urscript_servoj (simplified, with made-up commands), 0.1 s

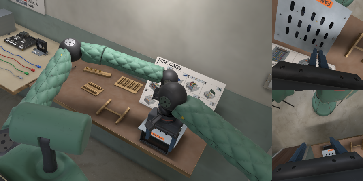R joints 133 60 -81 137 -40 102 -97, 361 -215 342, 0 0 -100, -4 100 0, 80. L joints 109 23 -100 98 107 -85 86, 750 -49 120, 0 1 -100, -24 97 1, 8. Torso joints 505. Base. Camera -243 -410 1034, 70 37 -61, 55 -82 13
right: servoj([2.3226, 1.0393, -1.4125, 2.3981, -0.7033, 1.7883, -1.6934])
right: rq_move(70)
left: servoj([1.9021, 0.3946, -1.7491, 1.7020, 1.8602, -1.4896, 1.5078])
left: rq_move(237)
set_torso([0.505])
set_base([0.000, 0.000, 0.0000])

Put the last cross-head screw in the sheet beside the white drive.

right: servoj([2.3217, 1.0393, -1.4130, 2.3997, -0.7046, 1.7866, -1.6930])
left: servoj([1.9201, 0.2975, -1.7461, 1.6749, 1.8910, -1.4760, 1.7376])
left: rq_move(255)
set_torso([0.506])
set_base([0.000, 0.000, 0.0002])
